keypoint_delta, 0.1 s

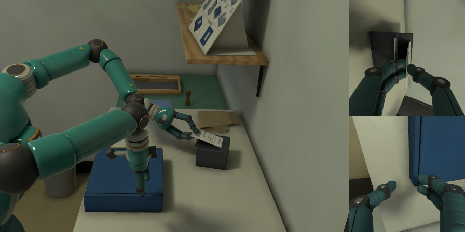R -64 636 890, 7 97 21, -5 -21 98, 37, tips 0 -28 145, 12 27 147, -12 26 147. L 93 659 1250, 91 37 -20, 36 -93 -8, 0, tips 0 8 145, 12 -6 146, -12 -4 147. Base. Camera 765, 2 43 90, 100 -4 0

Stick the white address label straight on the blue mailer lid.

R500500500500499504500501496t500499500i500500500m500500500 L502494499501496501498504501t500489495i500506498m500508496 B500500500
